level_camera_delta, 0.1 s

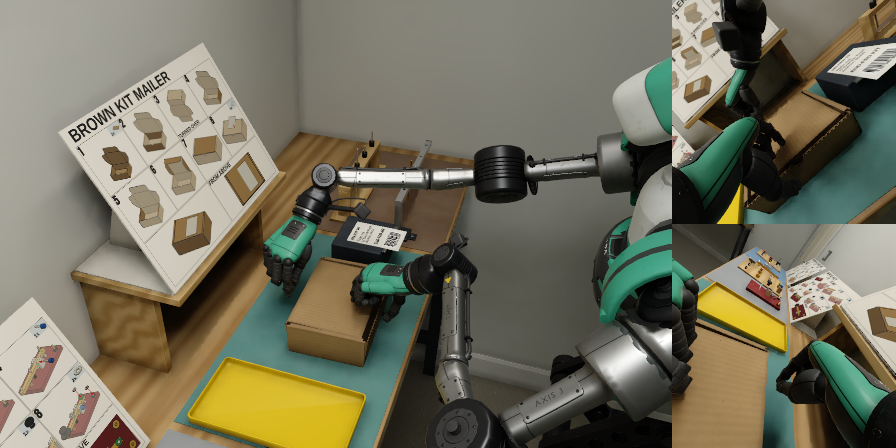R -83 787 934, -11 98 -14, -55 -17 -82, 0, tips 13 44 124, 17 52 125, 6 43 70, -10 41 61, -21 40 56. L 73 804 907, -22 97 11, 85 25 -46, 36, tips 15 -12 124, 15 -82 125, 6 -43 74, -9 -40 66, -21 -39 60. Base. Camera 871, 0 56 83, 100 -1 0

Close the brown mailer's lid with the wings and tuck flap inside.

R501517498500500501500t506530485i506471484m500500497r500500497l500500498 L495501502500500500501t500500500i500499500m500500500r500500500l500500500 B500500500
